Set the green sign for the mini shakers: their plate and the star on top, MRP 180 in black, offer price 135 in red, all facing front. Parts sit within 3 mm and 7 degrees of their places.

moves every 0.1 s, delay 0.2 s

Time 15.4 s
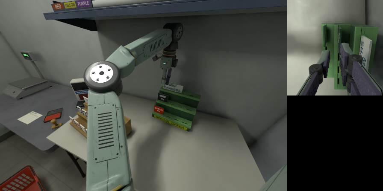C534 R526562374498600502550499587021e467531313

R445506466501500504500e450500464
R445499466501501504500e456500461
R445495467501501504500e460501459
R444495467501501504500e462503457
R444498467501501504500e463507456
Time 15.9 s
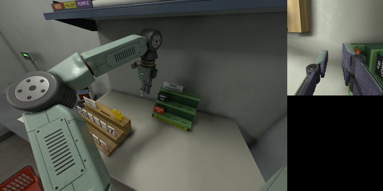C534 R497566356491599506551499586024e438532295

R448504469e466513458
R458513475500500502500e474512462
R470519482e481509469
R482519489
R492514495
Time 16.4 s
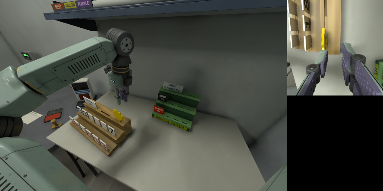C534 R470567339486599509552499586024e420536272

R498508499
hold
hold
hold
R500508500
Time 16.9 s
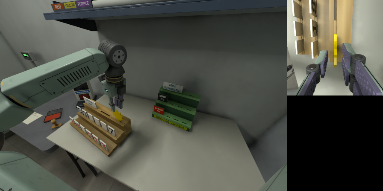C534 R465574336485599509552500586024e416539267

R500517500
R500525500
R500528500
R500525500
R500518500
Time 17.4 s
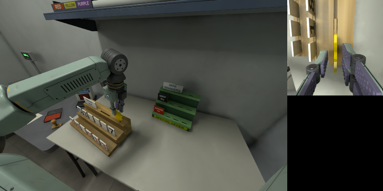C534 R465582336485599509552500586024e415542267

R500510500
hold
hold
R500499500500500500476
hold
R500500500
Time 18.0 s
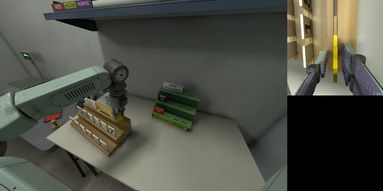C534 R465588336485599509552500586024e413545267

hold
hold
hold
hold
hold
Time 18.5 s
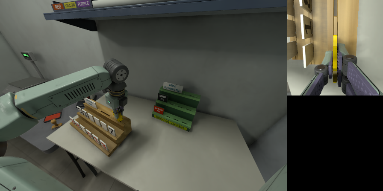C534 R465588336485599509552500586005e413545267

hold
hold
hold
hold
R500495500
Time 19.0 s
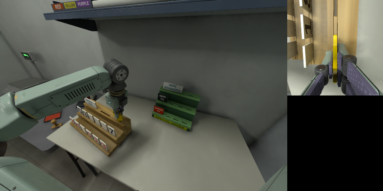C534 R465588336485599509552500586004e413545267

R500490500
R501486500
R503482501500501500500
R512477502500502500500
R523473503500506500500e513487516
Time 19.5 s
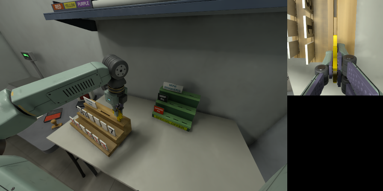C534 R466584336485599509552500586004e414543267

R537473506500516500500e517489526
R545477508500526500500e519493532
R545486509499532500500e517500533
R542492508499536499500e514507532
R538496506499538499500e512511530
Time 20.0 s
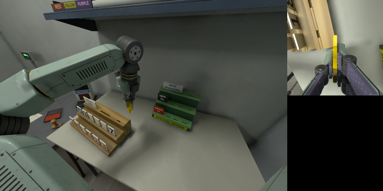C534 R483570339488599512574500567004e421537277

R536498504500538499500e512512528
R537498504500538499500e515512528
R538498505499538500500e518512530
R537498506499538500500
R536497507499537500500
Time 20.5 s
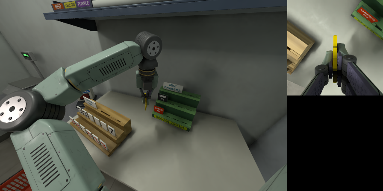C534 R503568343499599515600500503004e429542293

R535497508499537500500e523504523
R535497510500538500500e524497518
R535496512500539500500e527498519
R535495513500538500500e531504523
R535496513500538500500
